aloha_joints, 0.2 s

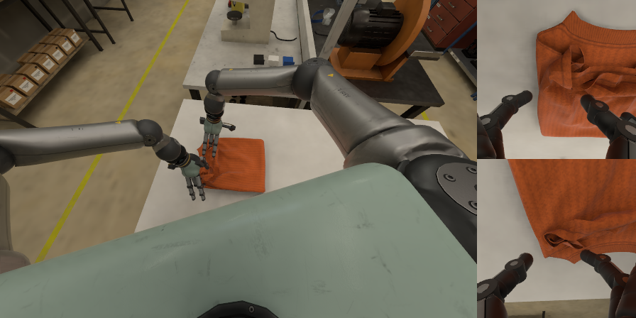R joints 76 16 -98 76 -65 -9 -9, 577 -25 83, 8 16 -98, -92 40 -1, 60, tips 0 -40 145, 23 102 130, 0 38 147, -23 101 130. L joints 82 33 -113 111 -52 -5 -39, 392 52 83, -12 -30 -95, 92 -39 1, 61, tips 0 40 145, 23 -103 129, 0 -39 147, -23 -103 129. Torso joints 854. Base. Camera 116 -18 739, 42 -13 -90, -29 -96 0
[1.424, 0.568, -1.964, 1.946, -0.900, -0.094, -0.682, 0.48, 0.000, 0.040, 0.145, 0.023, -0.103, 0.129, 0.000, -0.039, 0.147, -0.023, -0.103, 0.129, 1.333, 0.285, -1.705, 1.321, -1.138, -0.161, -0.165, 0.47, 0.000, -0.040, 0.145, 0.023, 0.102, 0.130, 0.000, 0.038, 0.147, -0.023, 0.101, 0.130, 0.854, 0.000, 0.000, 0.000]

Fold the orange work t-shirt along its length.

[1.441, 0.482, -1.961, 1.938, -0.965, -0.139, -0.593, 0.48, 0.000, 0.040, 0.145, 0.023, -0.103, 0.129, 0.000, -0.039, 0.147, -0.023, -0.103, 0.129, 1.316, 0.364, -1.687, 1.414, -1.092, -0.177, -0.170, 0.48, 0.000, -0.040, 0.145, 0.023, 0.103, 0.129, 0.000, 0.038, 0.147, -0.023, 0.102, 0.130, 0.854, 0.000, 0.000, 0.000]
